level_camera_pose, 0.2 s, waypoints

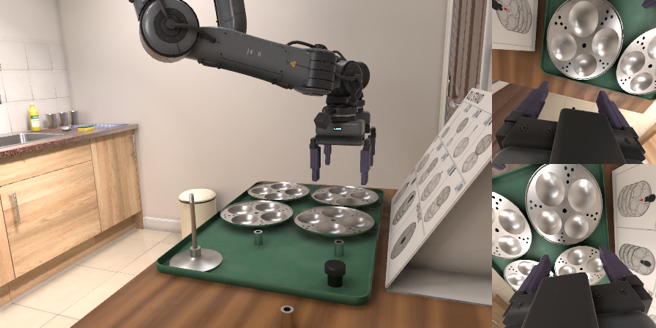R 195 221 820, 0 100 -1, 90 0 -43, 94. L 254 219 970, 0 100 0, -96 0 28, 94. Base. Camera 308, -1 22 98, 100 4 0
R549555455500600499590500457094 L564555493500600500404500528094 B500500500

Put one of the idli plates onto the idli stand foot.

R549559455500600500593500463094 L563559492500600500406500535094
